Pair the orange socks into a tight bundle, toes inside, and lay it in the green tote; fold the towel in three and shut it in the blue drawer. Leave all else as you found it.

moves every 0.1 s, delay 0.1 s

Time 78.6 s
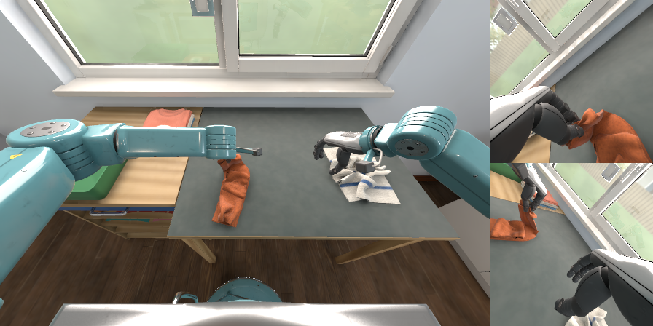C552 R560596323500600500461500592046t515516625i521577625m504578625e623570257 L485610338498600510519510402000t516467625i522451625m504452626e419555296 E500552

L507516471507513501500e493511495
L507521470507512500500e495514494
L506523470507512500500
L505522472506511500500
L503514483503507500500
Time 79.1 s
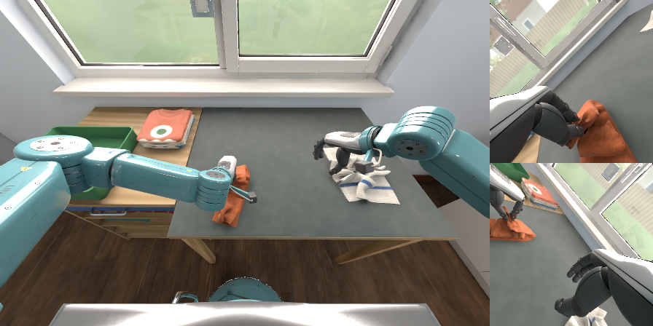C552 R560596323500600500461500592046t515516625i521577625m504578625e623570257 L489621322502597523494523403000t517467625i522450625m504452626e415564292 E500552

L502505494
hold
hold
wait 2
L499500501
hold
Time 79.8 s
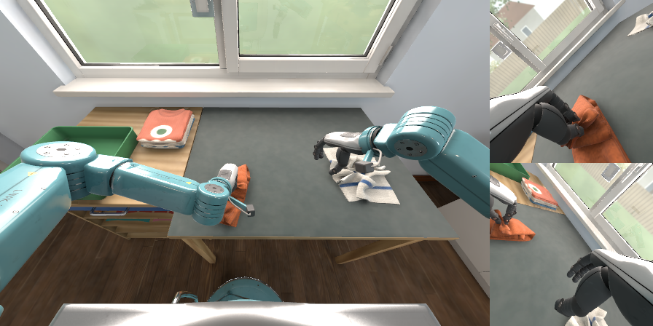C552 R560596323500600500461500592046t515516625i521577625m504578625e623570257 L489622320502597524491524403000t517466625i522450625m504452626e415565292 E500552

L499500501
hold
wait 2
L500500499t503459479i496526485m501511492
L500500498t500482493i499504497m500493499
L500500498t498512500i500477501m500472501
